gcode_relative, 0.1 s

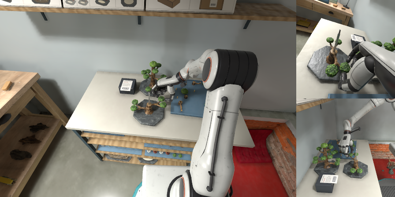R 605 85 100, -22 11 -97, 43 90 0, 26, tips 23 33 155, 24 99 157, 9 62 105, -14 58 93, -31 56 84. Base. Camera 20 159 786, 65 2 -76, 3 -100 0

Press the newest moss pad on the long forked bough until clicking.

G91 G1 X0.0 Y0.0 Z0.0 A0.0 B0.0 C0.0 S4.8
M100 (index) 0.0 -1.5 0.0
